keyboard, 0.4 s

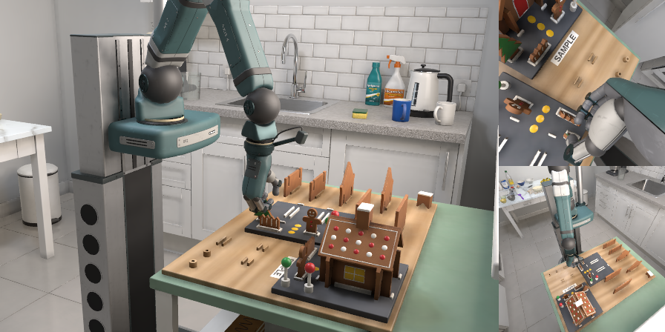R 53 403 1080, 32 79 52, -49 61 -62, 12, tips 15 11 113, 20 39 108, 5 36 95. Base. Camera 489, 1 28 96, 100 -2 0

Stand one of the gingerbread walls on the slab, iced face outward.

> d11 r26 w26 i1 q22 l1 x2 index 0 -2 -1 middle 0 0 5
